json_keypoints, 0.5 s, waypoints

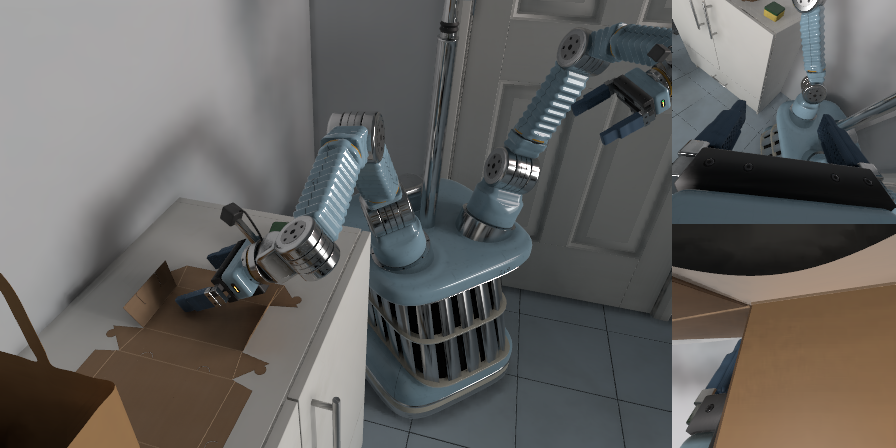R 276 -706 21, -62 -59 -52, 71 -70 -5, 93. L 350 70 164, -31 -78 -54, -95 28 13, 94. Camera 950 -808 593, -72 38 -58, 47 88 -1
{"right": {"points": [351.0, -635.5, 82.7, 236.3, -666.2, 23.6, 316.2, -745.9, 17.9]}, "left": {"points": [386.6, 164.0, 229.3, 295.5, 86.1, 172.0, 403.9, 54.1, 156.8]}}

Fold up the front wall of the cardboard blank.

{"right": {"points": [349.0, -634.3, 72.7, 238.4, -668.9, 10.1, 316.2, -744.5, 8.5]}, "left": {"points": [386.5, 163.6, 229.6, 295.5, 85.8, 172.1, 403.8, 53.7, 157.0]}}
